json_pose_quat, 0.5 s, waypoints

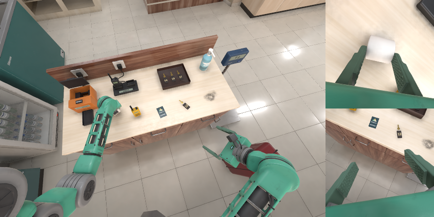R 457 -98 294, 16 62 -77, 98 0 20, 104. L 285 508 51, 5 32 -95, 98 -18 -1, 54. Base. Camera 245 35 877, 30 23 -93, 61 -79 0
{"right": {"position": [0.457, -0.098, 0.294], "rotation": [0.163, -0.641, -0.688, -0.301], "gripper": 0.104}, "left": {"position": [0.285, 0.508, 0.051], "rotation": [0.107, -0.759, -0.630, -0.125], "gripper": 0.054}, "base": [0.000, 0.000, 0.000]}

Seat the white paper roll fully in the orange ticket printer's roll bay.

{"left": {"position": [0.283, 0.513, 0.090], "rotation": [0.100, -0.776, -0.611, -0.125], "gripper": 0.044}}
